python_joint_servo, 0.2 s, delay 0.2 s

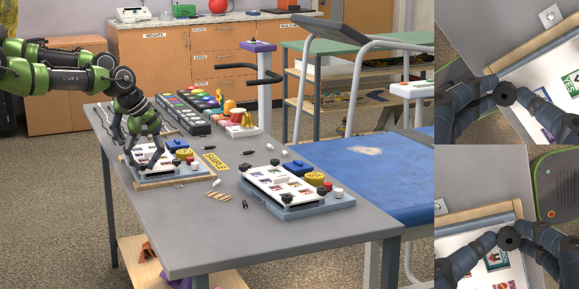R joints -18 -4 84 -18 -49 -148, 458 -118 866, -9 1 -100, -99 11 9, 18, tips 0 -18 146, 12 16 147, -12 19 147. L joints -13 -4 84 18 -49 147, 457 116 866, -7 6 -100, 79 -60 -9, 17, tips 0 18 146, 12 -17 147, -12 -17 147. Torso joints 823. Base. Camera 196 -1605 1387, 29 91 -30, 95 -31 -3
right.servo_j([-0.316, -0.066, 1.470, -0.312, -0.861, -2.575])
right.gripper.move(0.018)
right.move_thumb(0.000, -0.018, 0.146)
right.move_index(0.012, 0.016, 0.147)
right.move_middle(-0.012, 0.019, 0.147)
left.servo_j([-0.222, -0.067, 1.472, 0.311, -0.863, 2.573])
left.gripper.move(0.017)
left.move_thumb(0.000, 0.018, 0.146)
left.move_index(0.012, -0.017, 0.147)
left.move_middle(-0.012, -0.017, 0.147)
torso.move(0.823)
base.move(0.000, 0.000, 0.000)

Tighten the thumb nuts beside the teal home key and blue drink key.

right.servo_j([-0.389, 0.019, 1.376, -0.618, -1.302, -1.648])
right.gripper.move(0.000)
right.move_thumb(0.000, -0.006, 0.140)
right.move_index(0.012, 0.005, 0.143)
right.move_middle(-0.012, 0.006, 0.143)
left.servo_j([-0.150, 0.018, 1.379, 0.612, -1.304, 1.654])
left.gripper.move(0.000)
left.move_thumb(0.000, 0.000, 0.138)
left.move_index(0.012, -0.002, 0.141)
left.move_middle(-0.012, -0.003, 0.141)
